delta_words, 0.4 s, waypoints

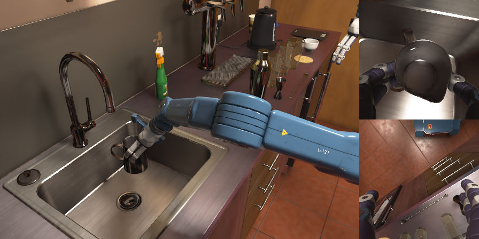R 651 434 1065, 0 100 0, -92 0 -38, 126, tips 0 -75 146, 12 74 147, -12 74 147. L -155 641 771, -55 80 25, 41 0 91, 66, tips 0 46 145, 12 -38 147, -12 -36 146. Camera 1566, -1 56 83, 100 1 0

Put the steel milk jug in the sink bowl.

R right 0 tipaway 0 L left 29 down 69 near 48 ccw 2 close 15t500474495i500520496m500520496
